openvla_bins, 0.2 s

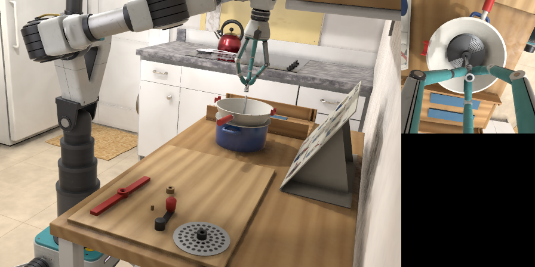R 161 -176 1377, -13 91 40, -78 -34 52, 10, tips 0 -9 199, 10 7 199, -11 6 199. Base. Camera 531, 8 -93 -35

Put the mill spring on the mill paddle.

129 130 131 128 128 128 0 128 127 129 128 128 128 129 129 128 128 128 128
